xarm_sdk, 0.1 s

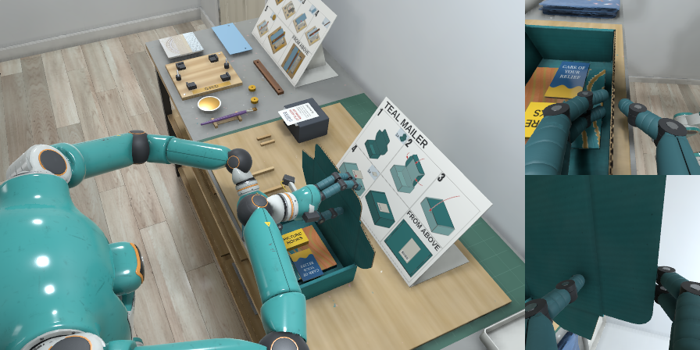R 655 -45 276, 95 3 -30, 30 1 95, 70, tips 0 -44 146, 12 43 146, -12 43 146. L 500 31 68, 0 -82 -58, -100 0 0, 13, tips 0 16 145, 12 -13 146, -12 -15 146. Base. Camera 211 -592 1091, 27 62 -74, 92 -40 0
right.set_servo_cartesian([655.4, -44.5, 275.5, 107.5, -0.2, 91.5])
right.set_gripper_position(471)
right.move_thumb(0.0, -44.0, 145.6)
right.move_index(11.5, 43.2, 146.1)
right.move_middle(-11.5, 42.9, 146.2)
left.set_servo_cartesian([499.9, 30.8, 68.3, -179.6, -54.7, -90.4])
left.set_gripper_position(89)
left.move_thumb(0.0, 16.1, 145.2)
left.move_index(11.5, -13.0, 146.5)
left.move_middle(-11.5, -15.4, 146.2)
base.move(0.0, 0.0, 0.0)

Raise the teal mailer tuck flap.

right.set_servo_cartesian([649.0, -44.8, 273.1, 98.1, -0.1, 91.5])
right.move_thumb(0.0, -43.7, 145.5)
right.move_index(11.5, 43.1, 147.1)
right.move_middle(-11.5, 42.7, 146.2)
left.set_servo_cartesian([500.0, 30.7, 68.5, -179.6, -54.6, -90.4])
left.set_gripper_position(37)
left.move_thumb(0.0, 12.1, 145.2)
left.move_index(11.5, -8.0, 146.5)
left.move_middle(-11.5, -11.4, 146.2)
base.move(0.0, 0.1, 0.0)
